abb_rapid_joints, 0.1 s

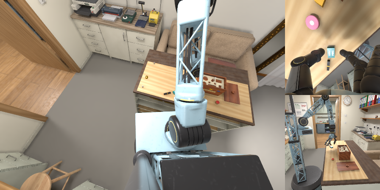R joints -6 45 -34 134 76 24 72, 465 -188 98, 0 -1 -100, -97 -24 0, 47, tips 0 -37 176, 30 124 157, 0 34 178, -30 124 157. Torso joints 661. Camera 1 200 951, 43 -2 -90, -5 -100 0
MoveAbsJ [-6.0,44.8,-34.4,134.2,75.6,24.0,71.7], vmax, fine, tool0;
g_MoveTo 47.2;
Set_thumb [0.0,-36.8,175.5];
Set_index [30.3,124.4,157.3];
Set_middle [0.0,33.7,178.4];
Set_ring [-30.3,124.5,156.7];
Set_torso [661.4];

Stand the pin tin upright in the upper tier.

MoveAbsJ [-5.1,46.1,-28.8,136.0,85.7,20.6,60.7], vmax, fine, tool0;
g_MoveTo 47.1;
Set_thumb [0.0,-37.3,175.5];
Set_index [30.3,123.5,157.4];
Set_middle [0.0,33.8,178.4];
Set_ring [-30.3,124.2,156.7];
